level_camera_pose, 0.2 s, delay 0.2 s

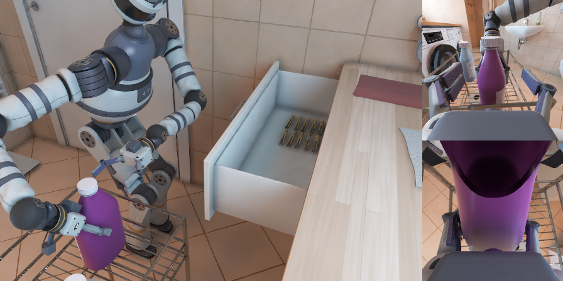R -322 724 623, 30 79 54, 88 0 -48, 82. L -283 635 706, -45 7 -89, -89 1 46, 110. Camera 739, 0 58 82, 100 0 0
R420681406530579554588500452082 L429659427455507411411501546110

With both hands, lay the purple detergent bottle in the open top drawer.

R421682409530579554587500452072 L429659426
